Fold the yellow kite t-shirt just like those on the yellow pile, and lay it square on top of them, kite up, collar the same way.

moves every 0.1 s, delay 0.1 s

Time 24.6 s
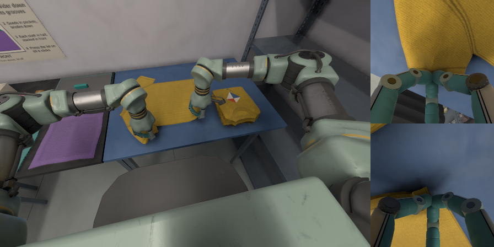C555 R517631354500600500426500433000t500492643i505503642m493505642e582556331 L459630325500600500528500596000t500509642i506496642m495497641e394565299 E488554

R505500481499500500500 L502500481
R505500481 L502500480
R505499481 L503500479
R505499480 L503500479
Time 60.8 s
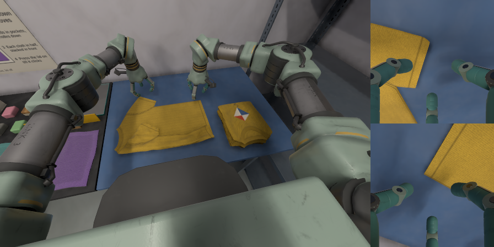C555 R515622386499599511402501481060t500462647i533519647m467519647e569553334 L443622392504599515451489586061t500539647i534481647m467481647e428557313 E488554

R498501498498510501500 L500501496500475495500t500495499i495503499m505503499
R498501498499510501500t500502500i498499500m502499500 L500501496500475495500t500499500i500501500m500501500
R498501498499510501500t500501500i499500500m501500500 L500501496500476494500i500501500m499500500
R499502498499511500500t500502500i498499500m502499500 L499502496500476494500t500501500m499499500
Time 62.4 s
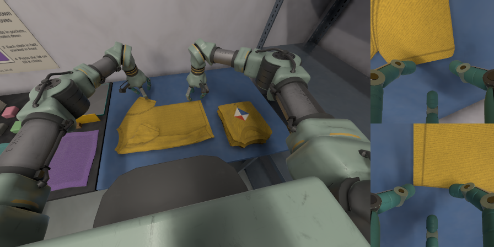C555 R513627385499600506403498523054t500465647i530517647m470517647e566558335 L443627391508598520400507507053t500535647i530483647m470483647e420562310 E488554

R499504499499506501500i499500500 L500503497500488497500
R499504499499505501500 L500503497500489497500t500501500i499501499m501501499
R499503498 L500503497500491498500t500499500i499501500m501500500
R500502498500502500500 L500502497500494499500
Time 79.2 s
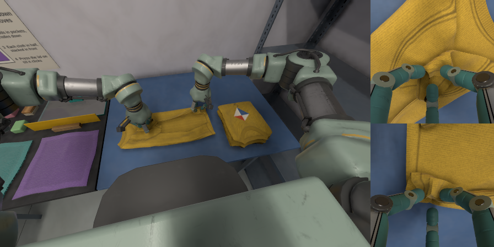C555 R516629366498599511401497514027t500478647i519511647m482511647e580555332 L453627336497599511400497502027t500522646i519490646m482490647e395546300 E488554

R500495500497500499500t500496500i504503500m496502500 L500496499497500499500t500504500i504498500m496498500
R500495500497500500500t500496500i504502500m496502500 L500496499497500499500t500503500i503498500m497498500
R499495499497500500500t500495500i504502500m496502500 L500496500497500499500t500504500i504497500m496497500
R499495499496500500500i503502500m497502500 L500496500497500499500
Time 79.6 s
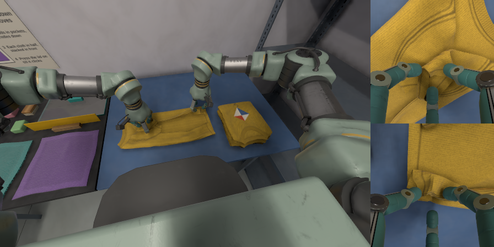C555 R516628366499600508401498514035t500474646i522513647m478513647e579554332 L453626336498600507400498502035t500526647i522487647m478488647e395545300 E488554

R500495499497500499500t500496500i504503500m496502500 L500496500497500499500t500505500i504497500m495497500
R500496500497500499500t500496500i504502500m496502500 L500496500497500499500
R500496499497500499500t500495500i504503500m495503500 L500496500497500500500t500505500i505498500m495498500
R500496500497500499500i503502500 L500496499497500500500
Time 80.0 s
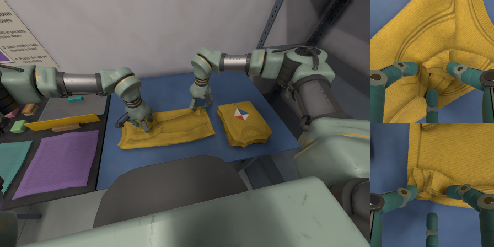C555 R516626366499600503401499514047t500468646i527516647m473516647e578553332 L453625336500600504400500502047t500532647i527484647m473484647e395545300 E488554

Rt500496500i504502500m496502500 Lt500505500i505498500m496498500
R500497499498500500500t500497500m497502500 L500497499498500500500i503498500m497498500
Rm498501500
Ri501501500
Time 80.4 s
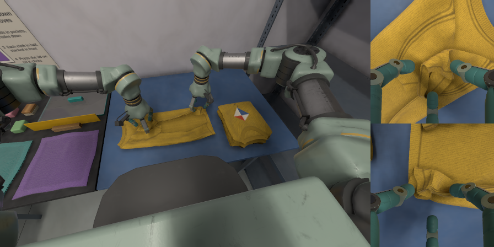C555 R516626366500600501401500514057t500463646i531518647m468518647e577553333 L453625336500600501400500502057t500537647i532482647m468482647e396545300 E488554

hold
hold
hold
R500499499500500499500 L500499500500505499500
R501499498499500499500t500499500i501500500m499501500 L501499500499510498500i501500500
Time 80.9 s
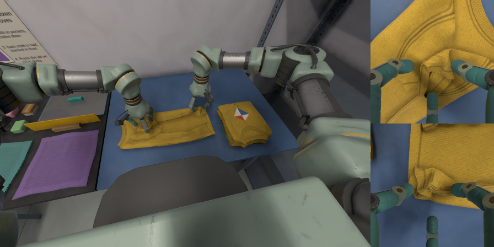C555 R516626366500600500401500514059t500463646i532519647m468519647e577553333 L453625336500600500400500502059t500538647i532481647m467481647e396545300 E488554

R502498498498500499500 L502499501499515498500
R502498498497501499500t500499500i501501500 L502499501498518498500t500501500i501499500m499499500
R503498498t500499500 L502498501498520497500
R503498498497501499500t500499500i501501500m499500500 L502498501498521497500t500501500i501499500m499499500
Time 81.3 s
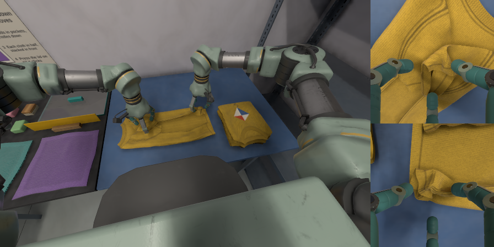C554 R518622366501600498401501514061t500462646i533519647m467519647e577549334 L455621337502600498402502517060t500538647i533481647m467481647e398541299 E488554

R503498498497500499500t500499500 L502498502498522497500t500501500
R503498498497501499500t500499500i502500500m498501500 L501498502498522497500t500502500i501499500m499499500
R502499498497501499500t500499500m499501500 L501498502498523497500t500501500
R503499498497501499500t500498500i501501500m499501500 L500498502498523497500t500501500i502499500m498499500
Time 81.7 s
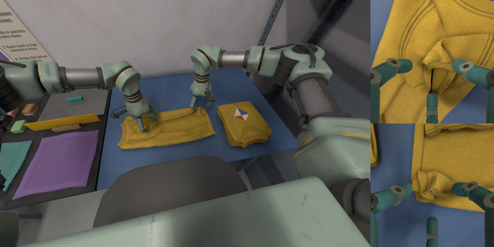C555 R518626366502600494401503515063t500461646i534520647m466520647e576552333 L454624338504600495409506541063t500540647i534480647m466480647e397544301 E488554

R503498498497500499500t500499500i501501500 L500498503499524496500t500501500
R503498498497500499500t500499500i501501500m499501500 L499498503498524496500
R503498498497501499500t500499500 L499499503498524497500t500501500
R503499498497501498500i501501500m498501500 L498499503498524497500t500501500m499499500
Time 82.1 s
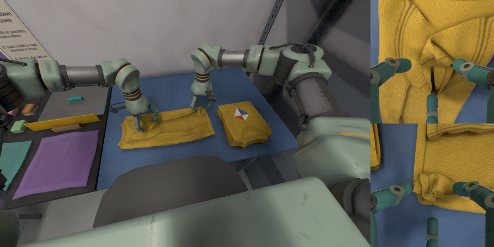C555 R519625365503600491401504516066t500459646i535520647m465521647e575552333 L454624339507599491423511563066t500541647i535479647m465479647e398544301 E488554

R503499498497501498500t500499500 L498498503498523497500t500501500i501500500
R502498498497501499500t500499500i501501500 L498498503498522497500t500502500i501499500m499499500
R502498497497500499500t500499500 L498498503499521497500t500501500m499500500
R502498498497500499500t500499500i501500500 L497498503499520497500t500501500i501499500m499500500
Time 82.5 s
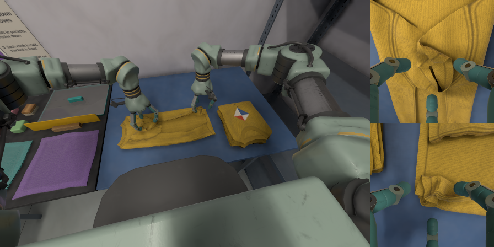C555 R519625365504599487402506517068t500458646i536521647m464521647e574552334 L454624340507599487442514580068t500542647i536479647m464479647e399543302 E488554

R502499498497500499500i501500500m499500500 L497498504499519497500
R502499498 L497499503498517498500
R502501496498501500500 L498502501499512499500i501500500
R502503495 L500505499
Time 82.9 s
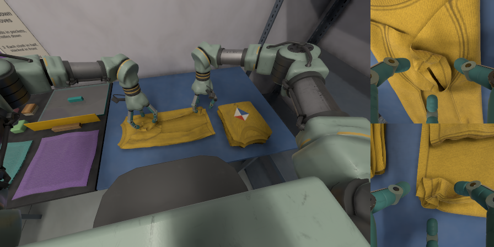C555 R520625365505599484402508516069t500458646i537521647m463521647e573552334 L453624342507598484460517590069t500543647i537479647m463479647e401543303 E488554

R503506493 L501508497
R502507493 L502509496
R502507493 L502510496
R502506493 L502509495
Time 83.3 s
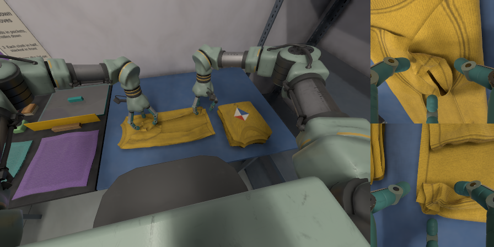C555 R521628363505598483402508517069t500458646i537521647m463521647e574553333 L453627341507598484464518592069t500543647i537479647m463479647e402545304 E488554

R503504492 L502506492
R503502490 L502503489
R504501489 L502500486
R504500488 L503499484
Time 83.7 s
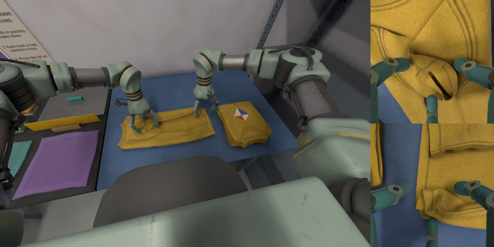C555 R522629361505598483402508517069t500458646i537521647m463521647e576554333 L454629339506598484464517592069t500543647i537479647m463479647e401546303 E488554

R504499488 L503498483
R503499488 L503499483
R503499488 L502499483
R503499487 L502499483
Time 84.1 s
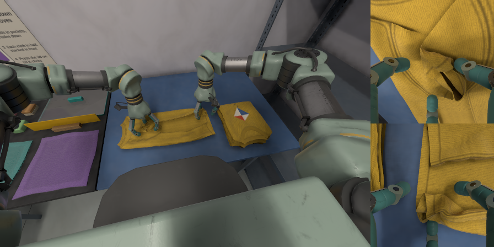C555 R523630357505598483402508517069t500458646i537521647m463521647e579554332 L455629334506599484464517592069t500543647i537479647m463479647e399546302 E488554

R504499487 L503499483
R504499487 L503499483
R504499488 L503499482
R504499488 L503499482
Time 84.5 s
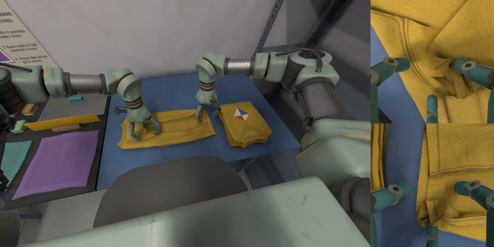C555 R524630354505598483402508517069t500458646i537521647m463521647e581555331 L455629330506598484464517592069t500543647i537479647m463479647e397546301 E488554

R503499488 L503499483
R503500487 L503499483
R503500488 L503499483
R504500488 L502499483
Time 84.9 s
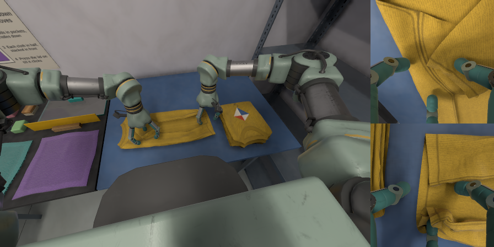C555 R525630350505598483402508517069t500458646i537521647m463521647e584555330 L456629324506598484464517592069t500543647i537479647m463479647e396546300 E488554

R504499488 L502499484
R504499488 L502498484e497498498
R503499488 L503498483e497498498
R504499487 L502497482e497499498
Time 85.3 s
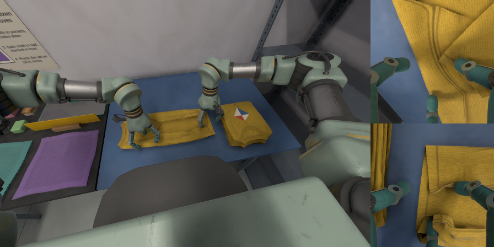C555 R526630347505598483402508517069t500458646i537521647m463521647e586555329 L457629320507598484464517592069t500543647i537479647m463479647e394546299 E488554

R504498487 L502497481e497499498
R504497487 L502496481
R504498486 L502497481
R504498487 L502496481
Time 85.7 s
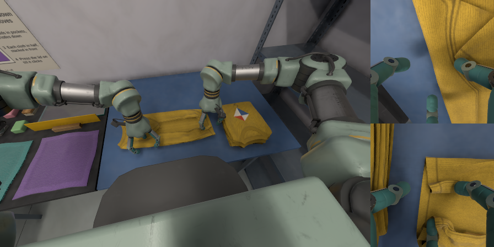C555 R528630343505598483402508517069t500458646i537521647m463521647e588555328 L458629313506599484464517592069t500543647i537479647m463479647e393545299 E488554

R503493489 L502492484
R502487492 L503487488
R501482493 L503482490
R501479494 L503480491
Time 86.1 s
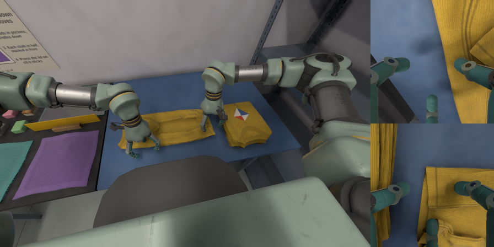C555 R529628340505598483402508517069t500458646i537521647m463521647e590555328 L459626309507599484464517592069t500543647i537479647m463479647e392545298 E488554

R501479494 L503480491
R500480495 L503481492
R500486496 L502486494
hold
